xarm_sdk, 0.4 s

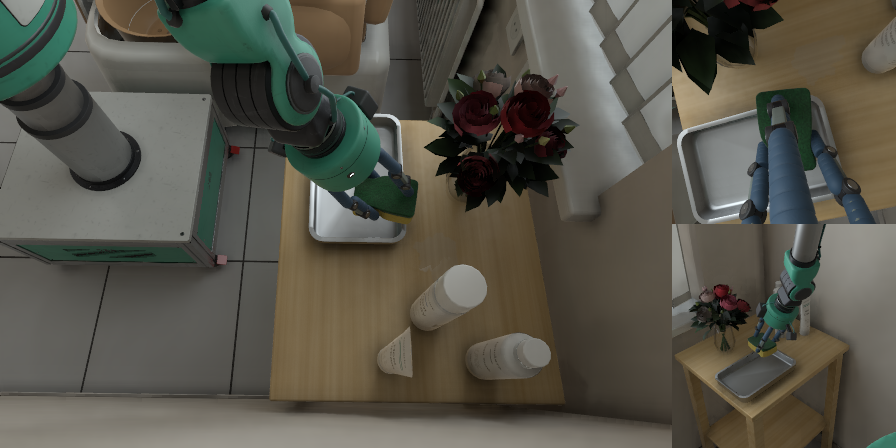R 726 -316 90, 47 6 -88, 41 -90 16, 57. Camera 646 -593 655, 1 37 -93, 100 1 2
arm.set_servo_cartesian([725.9, -316.3, 89.9, 169.7, -26.5, 29.4])
arm.set_gripper_position(380)

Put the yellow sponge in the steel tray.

arm.set_servo_cartesian([718.7, -306.6, 89.5, 170.3, -26.5, 31.4])
arm.set_gripper_position(374)
